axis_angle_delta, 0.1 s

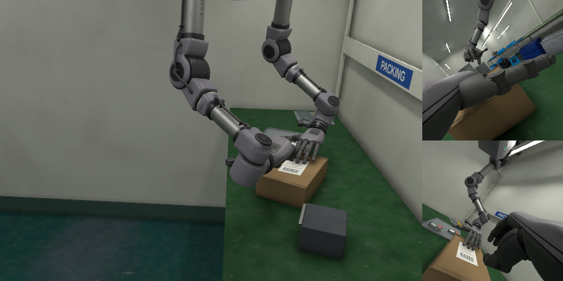R 292 -126 962, -11 74 -67, -6 67 74, 25, tips 15 27 124, 22 67 126, 5 66 125, -11 40 66, -27 38 59. L 226 108 846, 9 -42 -90, -20 88 -43, 91, tips 121 -17 54, 27 -120 118, 5 -127 120, -18 -121 116, -41 -109 98. Base. Camera 838 -977 1434, -65 66 -39, 71 71 2

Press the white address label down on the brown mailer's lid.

right position: 0.0 -0.1 0.0; gripper: 2.5; thumb: 0.0 0.0 0.0; index: 0.0 0.0 0.0; middle: 0.0 -0.1 0.0; ring: 0.0 -0.1 0.0; little: 0.0 0.0 0.0
left position: 0.0 0.0 -0.9; rotation: 0.96 0.29 0.06 1.1; gripper: 8.7; thumb: 0.0 0.0 0.0; index: 0.0 0.3 0.2; middle: 0.0 0.5 0.3; ring: 0.0 0.3 0.2; little: 0.0 0.0 0.0
base: 0.0 0.0 0.0
